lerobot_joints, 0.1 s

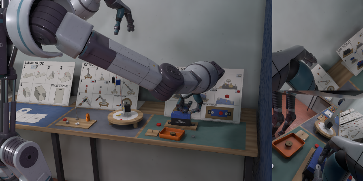R joints 55 38 -33 51 85 -98 -108, 693 -438 80, -1 1 -100, -27 96 1, 9, tips 24 37 133, 26 78 135, 9 54 92. L joints 85 15 -58 109 43 -113 69, 637 -94 512, 0 0 -100, -100 0 0, 119, tips 21 14 152, 30 -130 154, 6 -130 154. Torso joints 553. Base. Camera -726 -1016 704, 80 51 -31, 52 -85 -5
{"right_j1.pos": 55.0, "right_j2.pos": 38.4, "right_j3.pos": -33.1, "right_j4.pos": 51.0, "right_j5.pos": 84.8, "right_j6.pos": -97.6, "right_j7.pos": -107.9, "right_grip.pos": 7, "right_thumb_x.pos": 24.1, "right_thumb_y.pos": 37.2, "right_thumb_z.pos": 132.9, "right_index_x.pos": 26.2, "right_index_y.pos": 78.3, "right_index_z.pos": 134.8, "right_middle_x.pos": 8.7, "right_middle_y.pos": 54.4, "right_middle_z.pos": 92.4, "left_j1.pos": 85.3, "left_j2.pos": 15.1, "left_j3.pos": -58.0, "left_j4.pos": 109.4, "left_j5.pos": 43.3, "left_j6.pos": -113.4, "left_j7.pos": 69.2, "left_grip.pos": 100, "left_thumb_x.pos": 21.4, "left_thumb_y.pos": 13.5, "left_thumb_z.pos": 151.9, "left_index_x.pos": 29.9, "left_index_y.pos": -129.6, "left_index_z.pos": 153.6, "left_middle_x.pos": 5.8, "left_middle_y.pos": -130.2, "left_middle_z.pos": 154.5, "t1.pos": 553.1, "forward.pos": 0.0, "left.pos": 0.0, "turn_left.pos": 0.0}

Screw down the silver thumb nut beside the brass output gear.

{"right_j1.pos": 55.2, "right_j2.pos": 38.3, "right_j3.pos": -33.4, "right_j4.pos": 50.8, "right_j5.pos": 84.5, "right_j6.pos": -97.7, "right_j7.pos": -107.6, "right_grip.pos": 7, "right_thumb_x.pos": 24.1, "right_thumb_y.pos": 38.2, "right_thumb_z.pos": 132.9, "right_index_x.pos": 26.2, "right_index_y.pos": 77.9, "right_index_z.pos": 135.3, "right_middle_x.pos": 8.7, "right_middle_y.pos": 54.5, "right_middle_z.pos": 92.3, "left_j1.pos": 85.3, "left_j2.pos": 15.1, "left_j3.pos": -57.9, "left_j4.pos": 109.4, "left_j5.pos": 43.3, "left_j6.pos": -113.3, "left_j7.pos": 69.1, "left_grip.pos": 100, "left_thumb_x.pos": 21.4, "left_thumb_y.pos": 13.5, "left_thumb_z.pos": 151.9, "left_index_x.pos": 29.9, "left_index_y.pos": -129.6, "left_index_z.pos": 153.6, "left_middle_x.pos": 5.8, "left_middle_y.pos": -130.2, "left_middle_z.pos": 154.5, "t1.pos": 553.0, "forward.pos": -0.1, "left.pos": -0.1, "turn_left.pos": 0.0}
